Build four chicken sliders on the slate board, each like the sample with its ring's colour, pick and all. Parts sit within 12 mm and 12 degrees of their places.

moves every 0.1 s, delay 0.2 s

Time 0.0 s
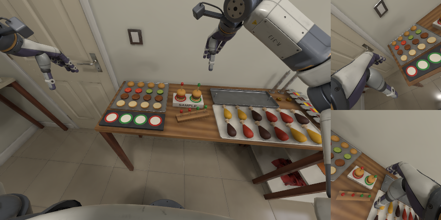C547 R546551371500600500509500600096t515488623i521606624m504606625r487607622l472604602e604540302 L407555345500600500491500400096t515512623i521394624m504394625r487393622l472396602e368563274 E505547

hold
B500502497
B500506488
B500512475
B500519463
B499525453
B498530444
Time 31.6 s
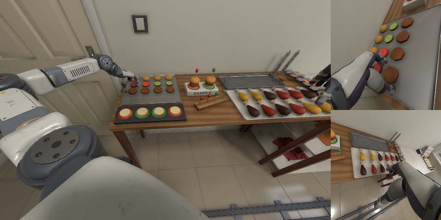C547 R616551321500600500561500579096t515488623i521606624m504606625r487607622l472604602e628540232 L446608401500600499434499425073t515497624i524410625m506410625r490460566l479461560e387551314 E538547

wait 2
L500507500t500494500i500506500m500505500
L500514500
L501514500t500494500i500506500m500505500
L501509500t500495500i500506500m500505500
L500504500t500495500i500505500m500505500
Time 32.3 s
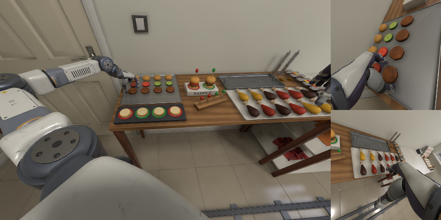C547 R616551321500600500561500579096t515488623i521606624m504606625r487607622l472604602e628540232 L446609401500600500434500425068t515495624i524412625m506412625r490460566l479461560e387551315 E538547

Lt500495500i500505500m500505500
Lt500496500i500505500m500505500
Lt500501500i499500500m500502500
Lt500496500i499501500r500500499l500499499
Lt500493500i499502500r500500497l501499498
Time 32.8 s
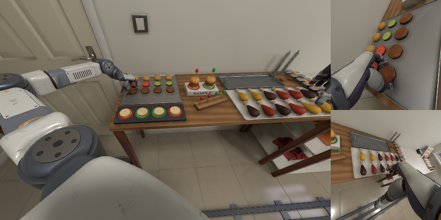C547 R616551321500600500561500579096t515488623i521606624m504606625r487607622l472604602e628540232 L446613401500600500434500425054t515488624i524420625m506419625r490460566l479461560e388551315 E538547

Li500503500m500502500l501500497
L500497499i500504500r500500497l501500497
L500491498m500504499r500500497
L501485490l500500498
L501480476m500503499r499499498l500499498
L501480460
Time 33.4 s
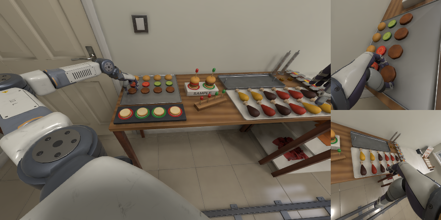C547 R616551321500600500561500579096t515488623i521606624m504606625r487607622l472604602e628540232 L446612401500600500434499425052t515487625i524421625m506420626r491460562l479461556e387551315 E538547

L502482449e481498462
L502487443500500500500r500499499
L502491441
L502494441
L502497441
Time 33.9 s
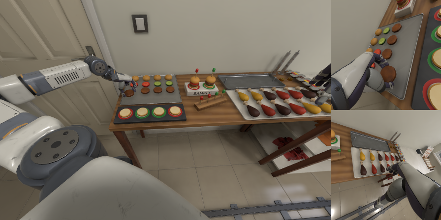C547 R616551321500600500561500579096t515488623i521606624m504606625r487607622l472604602e628540232 L447603382500600500434500424051t515487625i524421625m506421625r490459560l479460554e380549300 E538547

L502501446e492498456
L502506455
L501510470
L500513485t501493500i500503500l500500499
L500512495
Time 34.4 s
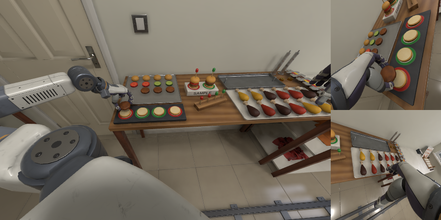C547 R616551321500600500561500579096t515488623i521606624m504606625r487607622l472604602e628540232 L448602355500600501435500424051t515487625i524422625m506421625r490459559l479460554e375547278 E538547

hold
hold
hold
Lt500497500i500502500m500502500
L500499501t500501500i500501500m500501500
